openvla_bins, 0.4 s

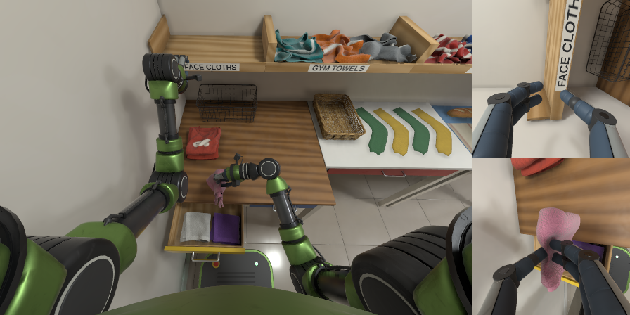R -61 103 754, -52 36 78, 86 23 46, 3, tips 0 -14 145, 12 6 147, -12 6 147. L -200 -350 700, 2 -70 71, 0 71 70, 26, tips 0 22 146, 12 -21 147, -12 -21 146. Base. Head 0 57. Camera 1639, 0 -54 -84

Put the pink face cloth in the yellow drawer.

107 159 119 128 127 129 0 128 128 128 128 128 128 128 128 128 128 128 128 128 128 128 53 128 128 128 128 128 128 128 128 128 128 128 128 128 128
